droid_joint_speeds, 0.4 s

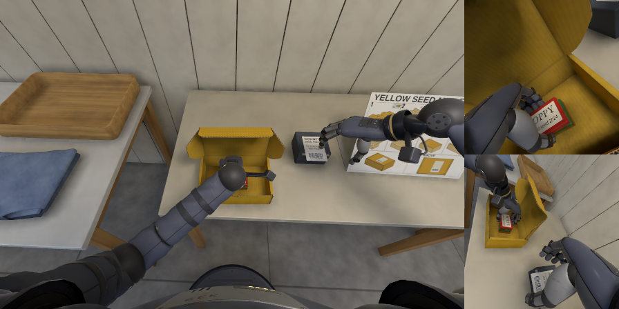R joints 23 75 -27 116 91 -55 -24, 454 -293 237, 3 4 -100, 62 78 5, 71, tips 15 3 125, 21 89 125, 4 90 126, -12 90 122, -27 92 108. L joints 17 5 -50 98 -12 -81 50, 474 -15 51, 0 0 -100, -100 1 0, 51, tips 15 -12 124, 21 -78 125, 4 -78 126, -12 -78 121, -27 -73 109. Torso joints 778. Base. Head 0 55. Camera 122 0 698, 57 0 -82, 0 -100 0

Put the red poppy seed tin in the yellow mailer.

[0.00, 0.00, 0.00, 0.00, 0.00, 0.00, 0.00, 0.26, 0.000, 0.000, 0.000, 0.000, 0.000, 0.000, 0.000, 0.000, 0.000, 0.000, 0.000, 0.000, 0.000, 0.000, 0.000, 0.00, 0.00, 0.00, 0.00, 0.00, 0.00, 0.00, 0.35, 0.000, 0.035, 0.001, 0.000, -0.027, 0.001, 0.000, -0.026, 0.002, 0.000, -0.021, 0.000, 0.000, -0.024, 0.000, 0.000, 0.000, 0.000, 0.000, 0.00, 0.00]
